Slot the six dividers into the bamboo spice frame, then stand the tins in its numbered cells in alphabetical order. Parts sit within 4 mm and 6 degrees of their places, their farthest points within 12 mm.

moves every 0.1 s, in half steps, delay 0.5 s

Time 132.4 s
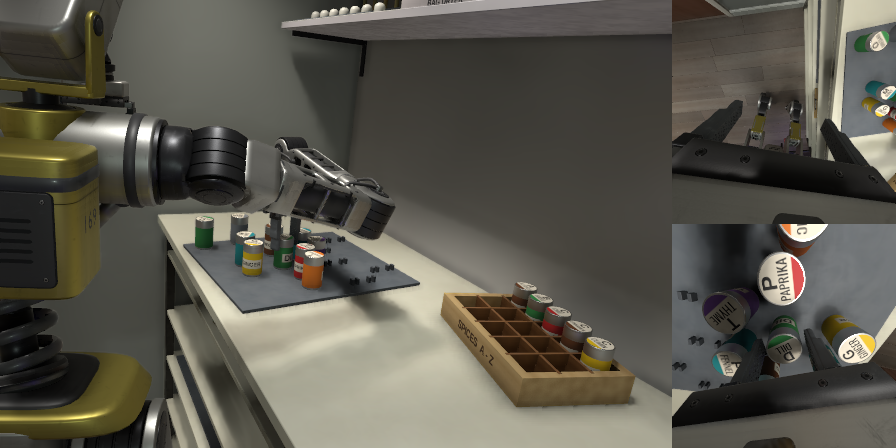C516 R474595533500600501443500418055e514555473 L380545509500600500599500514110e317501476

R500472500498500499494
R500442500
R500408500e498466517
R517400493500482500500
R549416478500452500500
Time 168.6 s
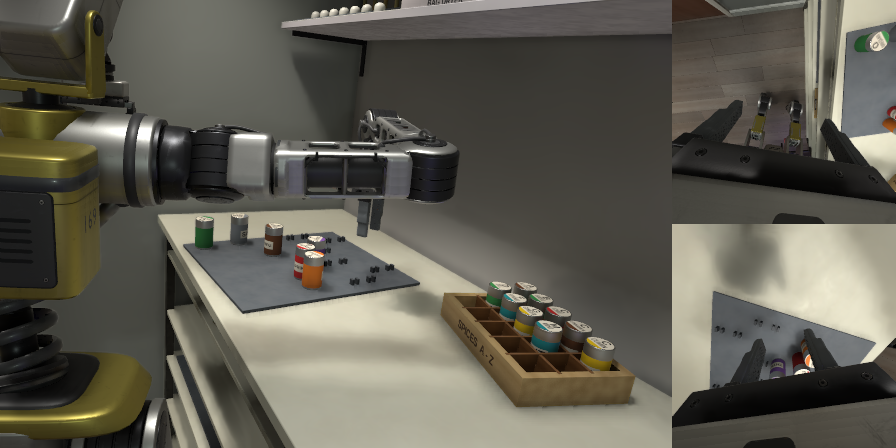C516 R514575512500600500454500411055e530532445 L380545509500600500599500514110e317501476

R407518583e427520593
R412526577500496500500e428512578
R428530563e437510560
R445532547502496501500
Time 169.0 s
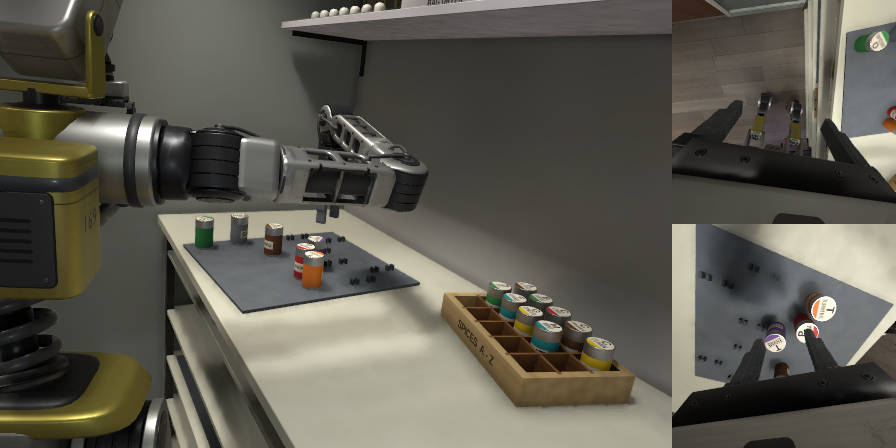C516 R492575530500600499457499410055e520540470 L380545509500600500599500514110e317501476

R468532529
R487524513
R496514503
hold
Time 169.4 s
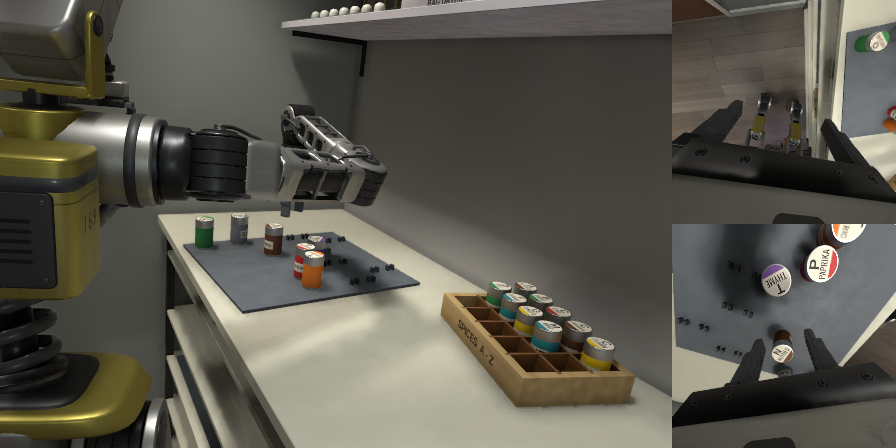C516 R472580548500600499460500408055e504543487 L380545509500600500599500514110e317501476

hold
hold
R500522500
R500542500
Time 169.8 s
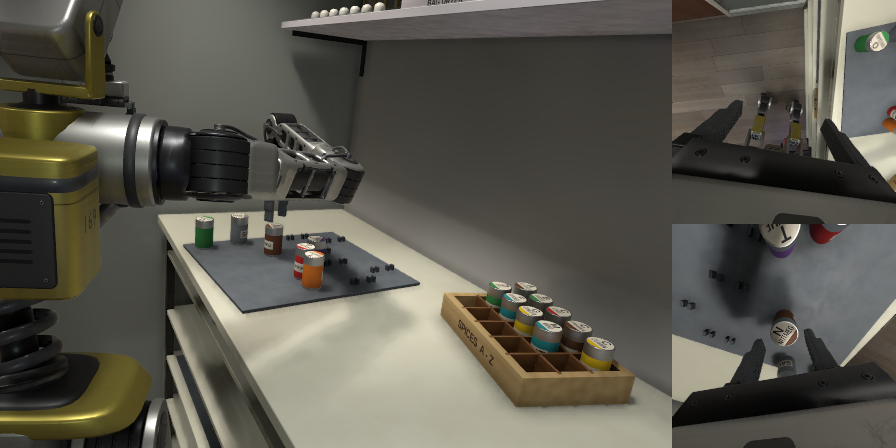C516 R466586553500600500461500408055e500545490 L380545509500600500599500514110e317501476

R500544500
R500534500
R500518500
R500506500
